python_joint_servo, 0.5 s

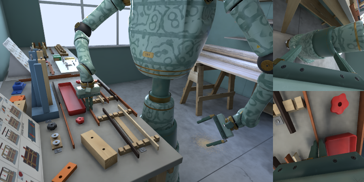R joints 40 42 -89 92 66 -71 11, 318 -228 818, 0 0 -100, 94 -35 0, 5. L joints 1 45 -111 56 -112 -62 38, -7 276 738, 30 -72 -62, -45 -68 58, 110. Torso joints 502. Base. Camera 768 444 1258, -72 -58 -39, -64 77 4
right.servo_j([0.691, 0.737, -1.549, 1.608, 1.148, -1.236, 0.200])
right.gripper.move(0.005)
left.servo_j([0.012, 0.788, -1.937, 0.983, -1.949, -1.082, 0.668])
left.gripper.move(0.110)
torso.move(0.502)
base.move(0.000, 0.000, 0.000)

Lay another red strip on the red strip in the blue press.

right.servo_j([0.749, 0.819, -1.532, 1.769, 1.226, -1.350, 0.266])
right.gripper.move(0.000)
